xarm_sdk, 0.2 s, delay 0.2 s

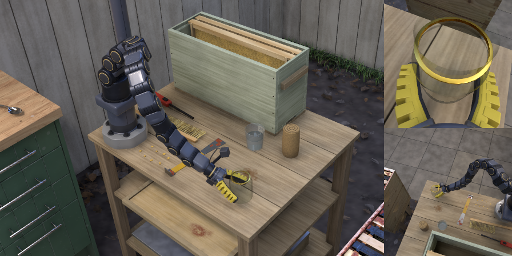R 529 9 46, 82 28 -50, 32 -95 0, 61. Camera 1282 -848 1178, -58 54 -61, 72 69 -8
arm.set_servo_cartesian([529.3, 8.6, 46.3, 179.8, -60.3, 18.7])
arm.set_gripper_position(585)

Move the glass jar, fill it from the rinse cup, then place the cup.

arm.set_servo_cartesian([528.0, 8.0, 39.9, 179.8, -60.3, 19.1])
arm.set_gripper_position(453)
